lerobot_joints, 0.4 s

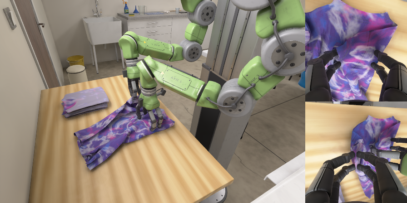R joints 3 -50 49 108 144 140 34, 281 -136 74, -3 29 -96, -8 95 29, 0, tips 19 -8 144, 18 8 143, -18 8 144, -18 -8 143. L joints -47 -37 48 91 45 -128 22, 264 -2 21, 0 0 -100, -32 95 0, 83, tips 18 51 147, 18 -48 147, -18 -48 147, -18 48 147. Torso joints 750. Base. Camera 437 542 518, -27 -78 -57, -95 32 1
{"right_j1.pos": 3.1, "right_j2.pos": -50.0, "right_j3.pos": 49.3, "right_j4.pos": 107.9, "right_j5.pos": 144.1, "right_j6.pos": 139.8, "right_j7.pos": 33.6, "right_grip.pos": 0, "right_thumb_x.pos": 18.7, "right_thumb_y.pos": -8.3, "right_thumb_z.pos": 144.0, "right_index_x.pos": 18.4, "right_index_y.pos": 7.8, "right_index_z.pos": 143.5, "right_middle_x.pos": -18.4, "right_middle_y.pos": 8.3, "right_middle_z.pos": 143.8, "right_ring_x.pos": -18.4, "right_ring_y.pos": -8.0, "right_ring_z.pos": 143.5, "left_j1.pos": -47.4, "left_j2.pos": -37.4, "left_j3.pos": 48.4, "left_j4.pos": 90.9, "left_j5.pos": 45.5, "left_j6.pos": -127.7, "left_j7.pos": 21.6, "left_grip.pos": 66, "left_thumb_x.pos": 18.5, "left_thumb_y.pos": 50.9, "left_thumb_z.pos": 146.6, "left_index_x.pos": 18.4, "left_index_y.pos": -48.3, "left_index_z.pos": 146.9, "left_middle_x.pos": -18.4, "left_middle_y.pos": -47.9, "left_middle_z.pos": 146.9, "left_ring_x.pos": -18.4, "left_ring_y.pos": 48.1, "left_ring_z.pos": 146.8, "t1.pos": 749.6, "forward.pos": 0.0, "left.pos": 0.0, "turn_left.pos": 0.0}

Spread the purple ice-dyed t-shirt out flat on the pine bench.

{"right_j1.pos": 1.8, "right_j2.pos": -50.1, "right_j3.pos": 49.7, "right_j4.pos": 108.0, "right_j5.pos": 142.0, "right_j6.pos": 139.6, "right_j7.pos": 34.4, "right_grip.pos": 0, "right_thumb_x.pos": 18.5, "right_thumb_y.pos": 13.1, "right_thumb_z.pos": 131.9, "right_index_x.pos": 18.4, "right_index_y.pos": -22.7, "right_index_z.pos": 124.1, "right_middle_x.pos": -18.4, "right_middle_y.pos": -22.8, "right_middle_z.pos": 124.5, "right_ring_x.pos": -18.4, "right_ring_y.pos": 22.5, "right_ring_z.pos": 124.3, "left_j1.pos": -46.3, "left_j2.pos": -38.6, "left_j3.pos": 46.4, "left_j4.pos": 93.9, "left_j5.pos": 43.8, "left_j6.pos": -123.2, "left_j7.pos": 18.0, "left_grip.pos": 68, "left_thumb_x.pos": 18.5, "left_thumb_y.pos": 50.4, "left_thumb_z.pos": 146.8, "left_index_x.pos": 18.4, "left_index_y.pos": -50.5, "left_index_z.pos": 146.8, "left_middle_x.pos": -18.4, "left_middle_y.pos": -50.2, "left_middle_z.pos": 146.8, "left_ring_x.pos": -18.4, "left_ring_y.pos": 50.3, "left_ring_z.pos": 146.7, "t1.pos": 749.6, "forward.pos": -0.2, "left.pos": 0.0, "turn_left.pos": 0.0}
